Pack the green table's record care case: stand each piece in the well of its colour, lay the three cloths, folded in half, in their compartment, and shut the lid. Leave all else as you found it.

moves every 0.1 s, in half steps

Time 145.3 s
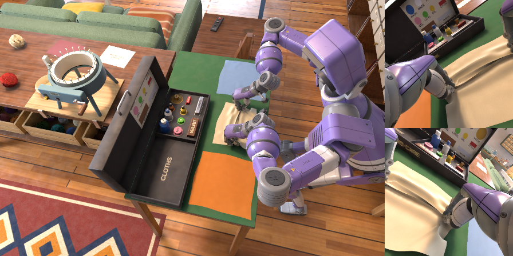C557 R546770451498600496403499525000t516532623i521545624m504542623r488547622e588714520 L534770408500600505597501475000t515463623i521453624m503455624r488453622e554703326

R500472500i497481490 L500472500
R499466502 L500466500
R500462500t504534484 L500462500
R500460500 L500460500
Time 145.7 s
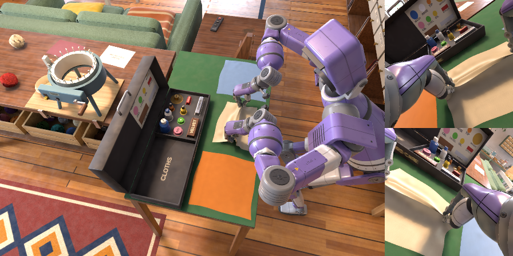C557 R545762451498600496403499525000t516532624i521545624m504542623r488547622e588711521 L534763408500600505597501475000t515463623i522453624m503455624r488453622e555699325

R500460500 L500460500
R500460500 L500460500
R500460500 L500460500
R500458500 L500458500e507484494
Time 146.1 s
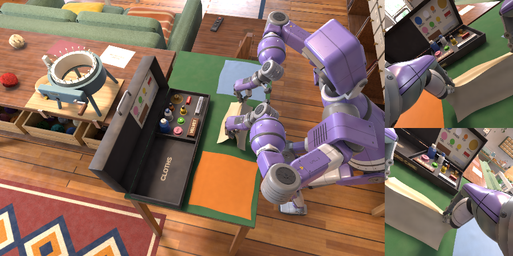C557 R545754451498600496403499525000t516532624i521545624m504542623r488547622e588706521 L534754408500600505597501475000t515463623i522453624m503455624r488453622e556694324

R500458500 L500458500
R500458500 L500458500
R500460500 L500460500
R500460500 L500460500
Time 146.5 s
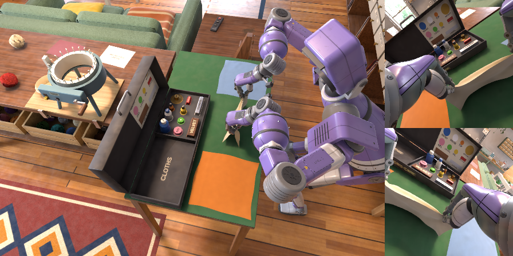C557 R545745451498600496403499525000t516532624i521545624m504542623r488547622e589702521 L534745408500600505597501475000t515463623i522453625m503455624r488453622e558690324

R500464500e503474499 L500464500
R498466499 L500466500
R498472499 L500472500
R500478500 L500476500
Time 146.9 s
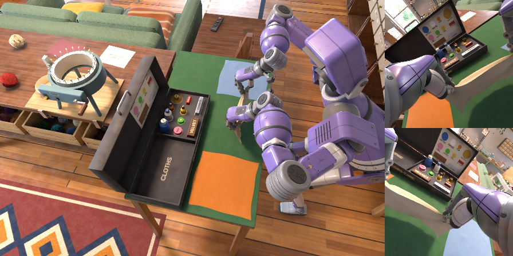C557 R545739451498600496403499525000t516532624i521545624m504542623r488547622e589697520 L534739408500600505597501475000t515463623i522453625m503455624r488453622e559686323

R500482500 L499484502e502496501
R500486500 L499488502e499502502
L500494500
hold
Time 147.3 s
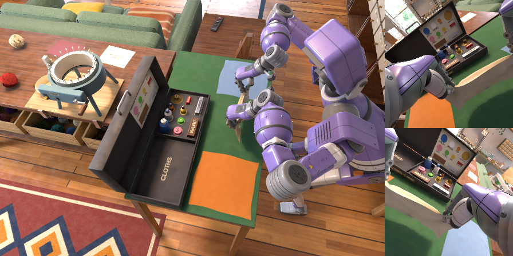C557 R545736451498600496403499525000t516532624i521545624m504542623r488547622e589696520 L534736408500600505597501475000t515463623i522453625m503455624r488453622e560685323

hold
hold
hold
hold
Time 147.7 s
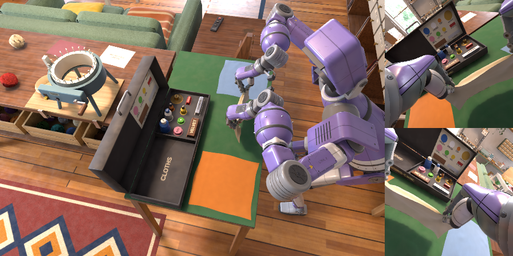C557 R545736451498600496403499525000t516532624i521545624m504542623r488547622e589696520 L534736408500600505597501475000t515463623i522453625m503455624r488453622e560685323

hold
hold
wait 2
B501501500
B504506500
